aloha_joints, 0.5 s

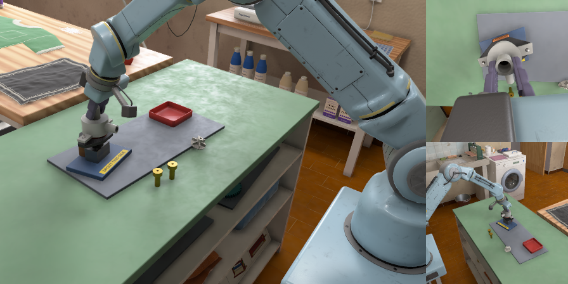R joints -18 47 -15 86 12 33 -23, 709 102 146, 36 5 -93, 13 -99 0, 24. Torso joints 479. Base. Camera 72 658 586, 43 -74 -52, -84 -54 9
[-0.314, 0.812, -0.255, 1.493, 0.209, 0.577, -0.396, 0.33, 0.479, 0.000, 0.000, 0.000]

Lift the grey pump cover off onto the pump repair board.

[-0.305, 0.735, -0.277, 1.536, 0.185, 0.617, -0.398, 0.25, 0.479, 0.000, 0.000, 0.000]
